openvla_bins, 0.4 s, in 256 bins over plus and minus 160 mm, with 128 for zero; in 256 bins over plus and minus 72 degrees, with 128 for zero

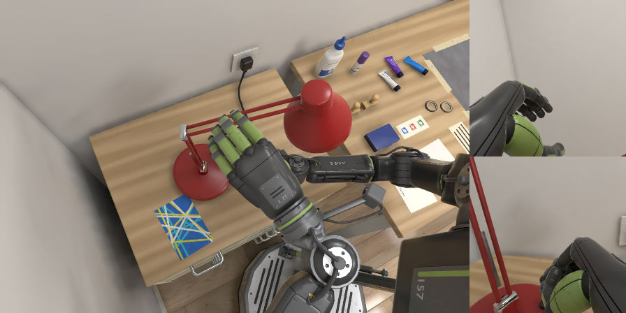R -50 -23 897, -86 20 47, -28 -95 -12, 0, tips 25 47 82, 17 53 126, 6 44 76, -10 40 69, -23 39 64. L 13 -39 503, -39 -58 71, 48 53 70, 47, tips 15 -15 124, 21 -78 126, 4 -78 125, -12 -78 121, -28 -80 109. Camera 1646, 11 -35 -93

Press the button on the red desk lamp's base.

128 129 131 128 128 128 0 127 127 128 128 125 127 128 128 128 129 128 127 128 128 127 128 128 128 128 128 128 126 128 128 128 128 128 128 128 128 128 128 128 128 128 128 128
